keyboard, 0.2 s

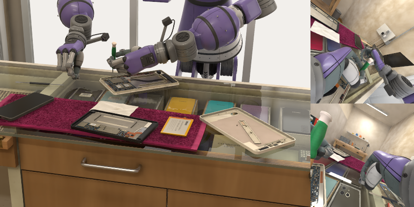R -225 506 1347, 4 82 -57, -22 -55 -81, 0, tips 17 40 106, 19 53 108, 7 44 71, -10 41 63. L -121 462 1427, -82 19 55, 50 -23 83, 2, tips 18 -34 106, 19 -57 108, 6 -45 65, -10 -43 57. Camera 538, 1 39 92, 100 -2 0

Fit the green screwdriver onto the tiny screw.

L> a2 s1 x2
